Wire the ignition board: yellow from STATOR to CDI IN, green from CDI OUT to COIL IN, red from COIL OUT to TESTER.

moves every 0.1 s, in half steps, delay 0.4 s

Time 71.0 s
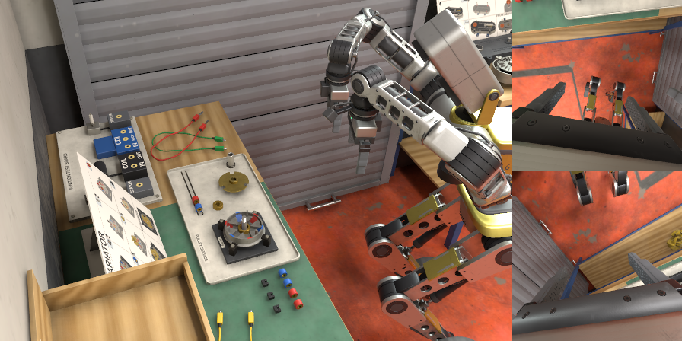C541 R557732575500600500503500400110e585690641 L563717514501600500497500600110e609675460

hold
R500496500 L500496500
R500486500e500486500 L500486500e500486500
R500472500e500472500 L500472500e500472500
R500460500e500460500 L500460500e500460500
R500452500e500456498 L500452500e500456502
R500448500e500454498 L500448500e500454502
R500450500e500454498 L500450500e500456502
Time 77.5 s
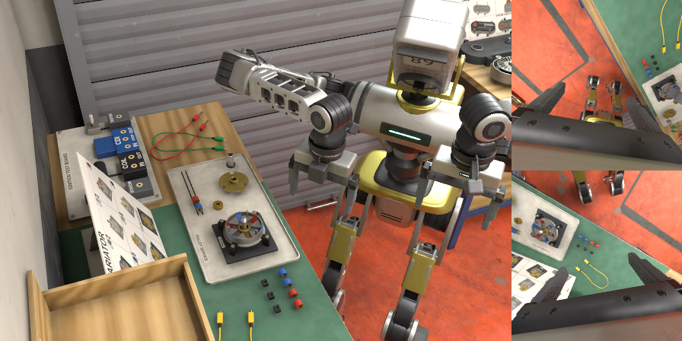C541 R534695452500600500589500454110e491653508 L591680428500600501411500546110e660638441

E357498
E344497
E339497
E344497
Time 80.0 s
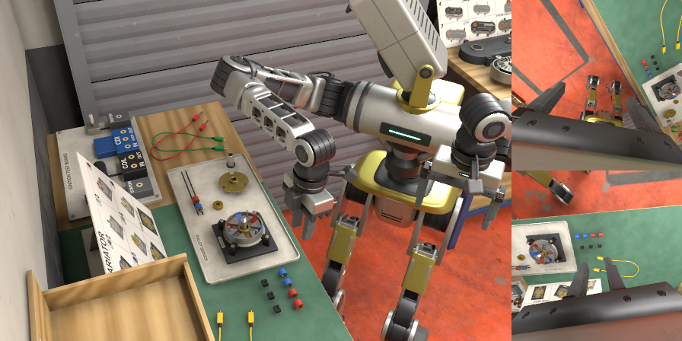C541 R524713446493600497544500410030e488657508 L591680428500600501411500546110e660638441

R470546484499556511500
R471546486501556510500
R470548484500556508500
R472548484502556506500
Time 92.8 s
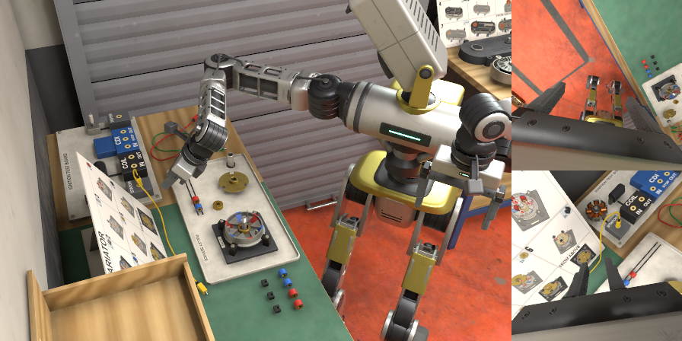C541 R445735507447583517530500595030e476691572 L591680428500600501411500546110e660638441

R552544411470528457500e496514459
R544544413468524458500e499526471
R540546414466520456500
R535548418464518457500
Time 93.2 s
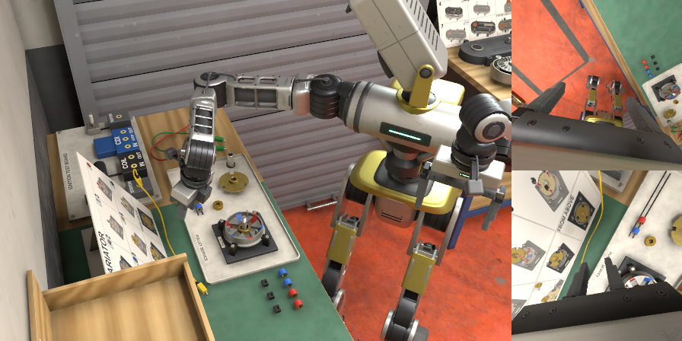C541 R459743487481597512551499586030e471694554 L591680428500600501411500546110e660638441

R527538433467514466500
R517526453474510477500
R509514474486506488500
R503506491
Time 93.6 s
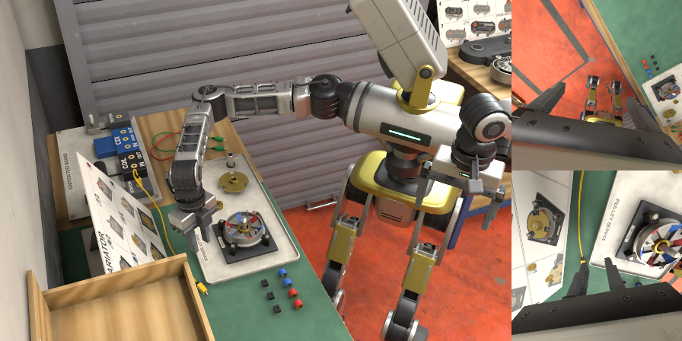C541 R468752468514599490565499576030e471699546 L591680428500600501411500546110e660638441

hold
hold
hold
hold
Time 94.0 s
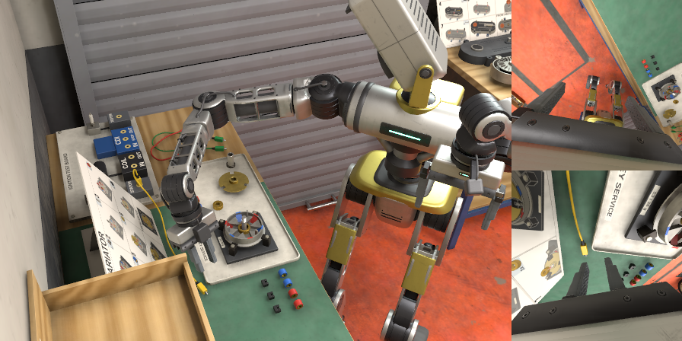C541 R472757460527593474570499571030e471703545 L591680428500600501411500546110e660638441

R493522471498510501494
R487546445498520501500
R493560452500518500500
R499558475
R501544491
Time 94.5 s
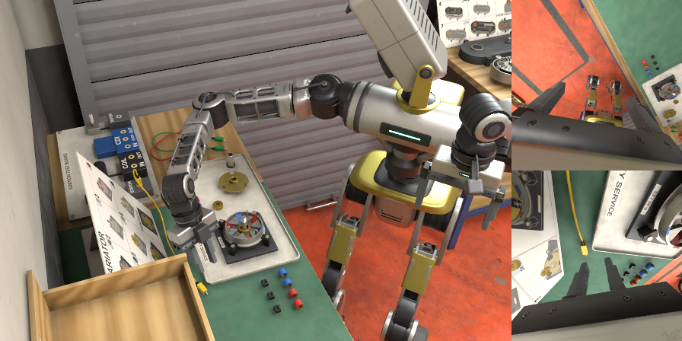C541 R472758459526593474571500571030e471703545 L591680428500600501411500546110e660638441

R501528497
R499512498
R497504499
R492500496
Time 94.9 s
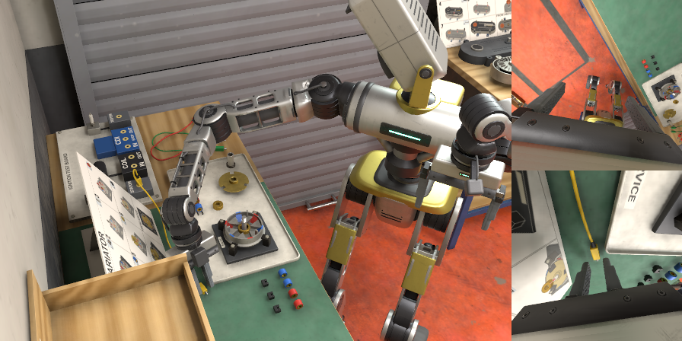C541 R470770451524593471578500563024e473708537 L591680428500600501411500546110e660638441

R489500493
R491500492
R494500494
R499498498
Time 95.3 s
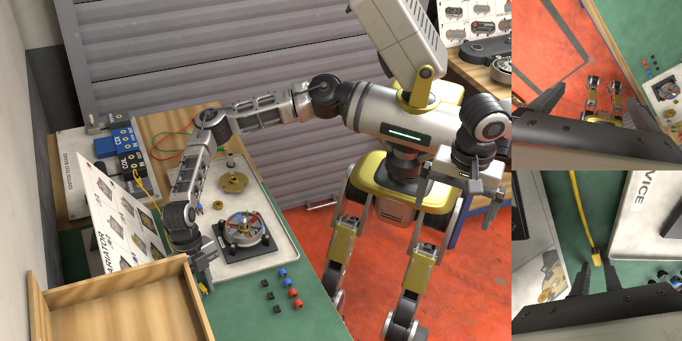C541 R470772450524593471577500563024e473710536 L591680428500600501411500546110e660638441

R503498501
hold
R501502502
hold
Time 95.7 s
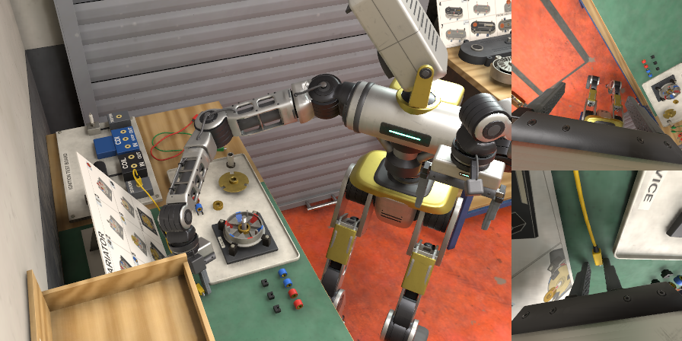C541 R469772449524593471577500563024e473710534 L591680428500600501411500546110e660638441

hold
hold
R495498510500502500500
R491498519
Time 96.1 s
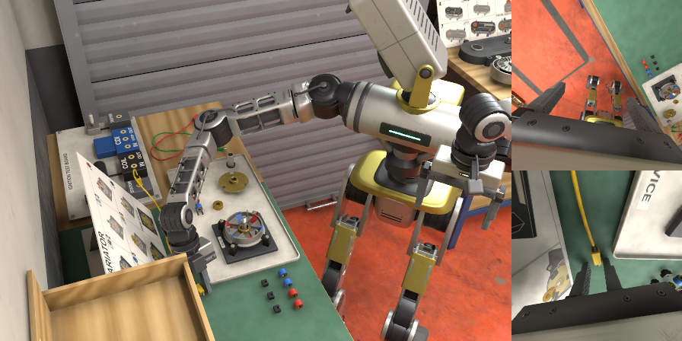C541 R469772449524593471577500563024e473710535 L591680428500600501411500546110e660638441

R488500523
R487502519
R491500511
hold
hold
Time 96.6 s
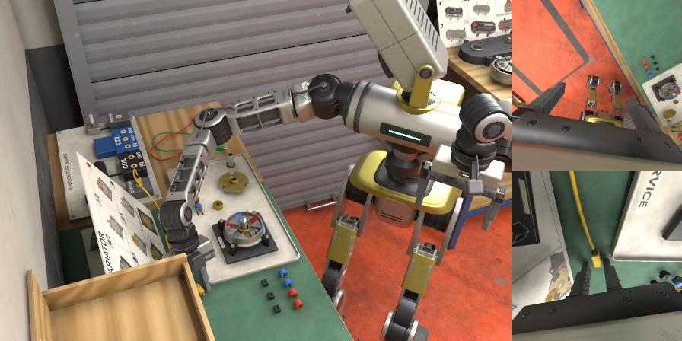C541 R468772451523593471578500563024e473710537 L591680428500600501411500546110e660638441

R500500500500500500476
hold
R501500502
hold
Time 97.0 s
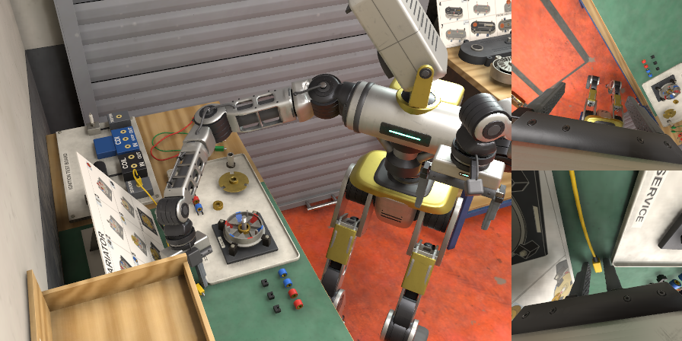C541 R466772454523593471578500563024e473709539 L591680428500600501411500546110e660638441

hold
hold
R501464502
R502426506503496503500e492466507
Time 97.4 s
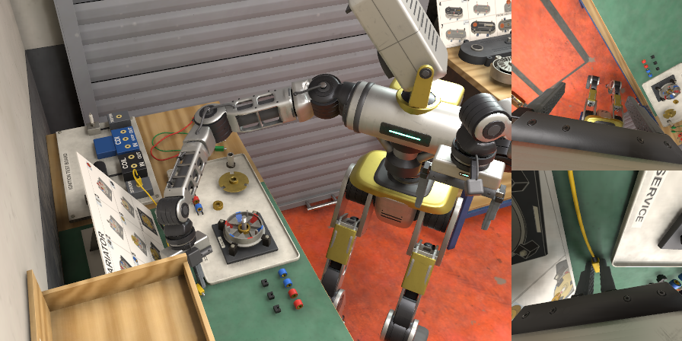C541 R466772454523593471578500563012e473709539 L591680428500600501411500546110e660638441

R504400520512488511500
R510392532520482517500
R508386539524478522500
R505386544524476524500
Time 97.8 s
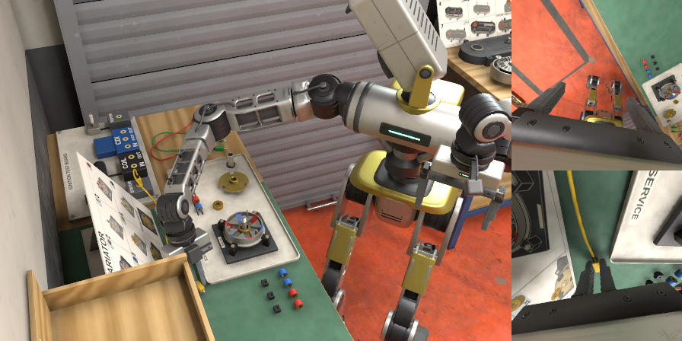C541 R466767454523593471578500563012e472708540 L591680428500600501411500546110e660638441

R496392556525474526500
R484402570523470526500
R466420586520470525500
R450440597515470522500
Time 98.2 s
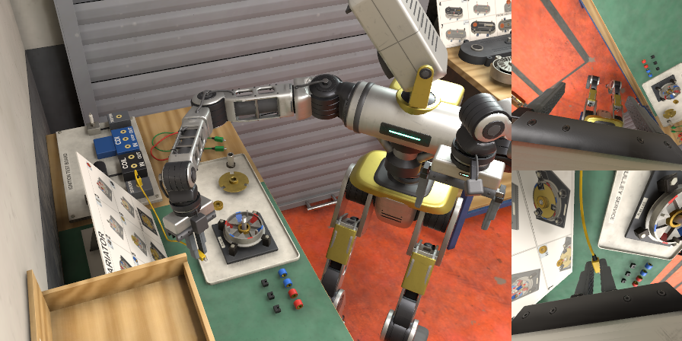C541 R468744461513598486569501573012e471699540 L591680428500600501411500546110e660638441

R440462602512470519500
R434476604510472518500
R432484605509474516500
R431486603507474517500
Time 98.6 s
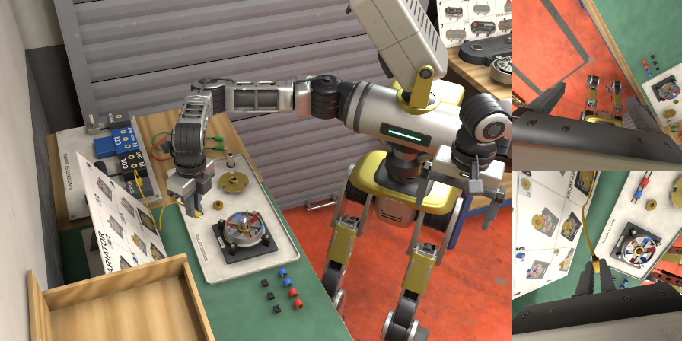C541 R463725477495600502552501586012e470692543 L591680428500600501411500546110e660638441

R431488603505474517500
R431490603506474519500
R432494605505476524500
R434498604504478526500e551496589
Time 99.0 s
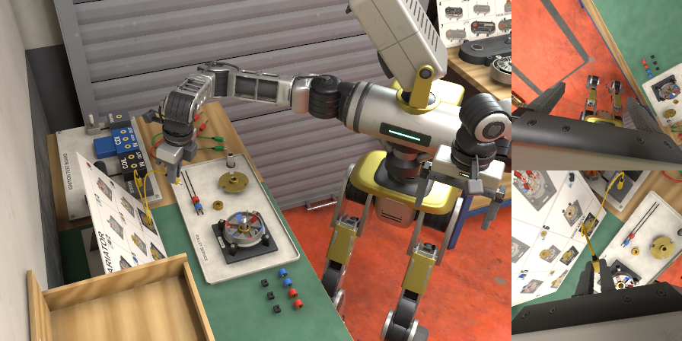C541 R449719499482598506533500594012e472690560 L591680428500600501411500546110e660638441

R434502606505480530500e559500589
R436506606504482534500e565502582
R439510607503484537500e575502581
R441514606502484539500e579506574
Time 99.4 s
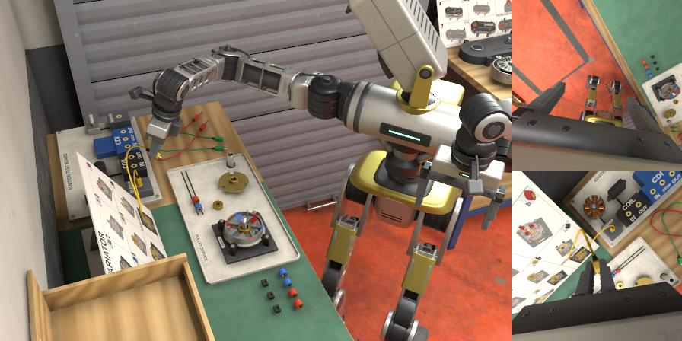C541 R434718521466594505515501599012e480688579 L591680428500600501411500546110e660638441

R441516606500486540500e581510565
R442518604498486540500e578514555
R445528601498484540500e574524542 Le500500500
R449544593497482539500e564534532
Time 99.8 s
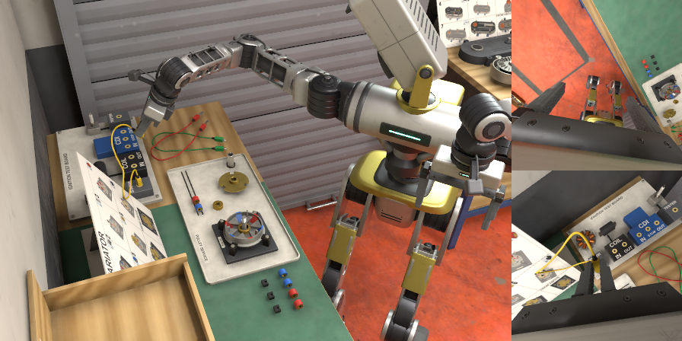C541 R421719544444583501502500600012e493689597 L591680428500600501411500546110e660638441

R458566580494478535500e548536521
R466584565492476530500
R474594552493476525500e503494501
R480594544494478523500
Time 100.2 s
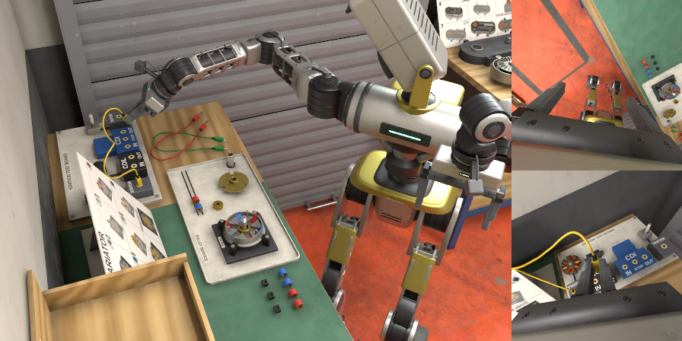C541 R409725566423563493491500600012e510692609 L591680428500600501411500546110e660638441

R486578536495482518500e459478481 Le500498500
R491554524496486514500e463498482
R495528510e477502488
Re492504496
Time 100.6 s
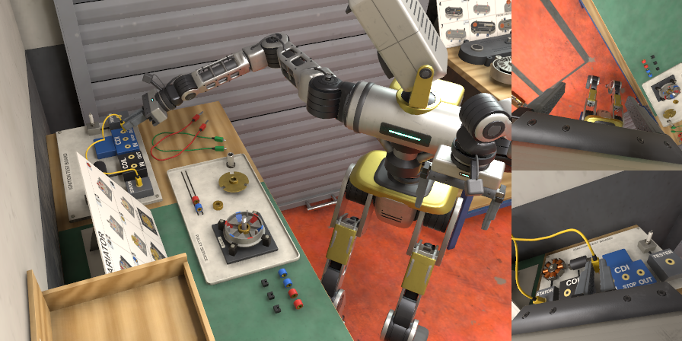C541 R402743579414545476474500596012e516696611 L591680428500600501411500546110e660638441

R500498500500500500500
R500500500
hold
hold
